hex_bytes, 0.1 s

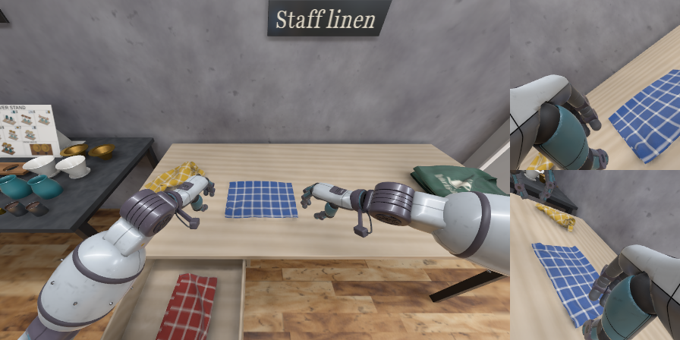R 210 512 383, -16 97 21, -60 -26 76, 32, tips 21 32 153, 30 84 154, 6 85 154. L -179 492 413, 9 94 34, -21 35 -91, 32, tips 22 -32 154, 30 -84 155, 5 -85 155. Base. Head 0 40. Camera 1457, 0 65 76, 100 0 0

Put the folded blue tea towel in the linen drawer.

800800800800800800BBD800800800800800800800800800800800800800800800BB7800800800800800800800800800800800800800800
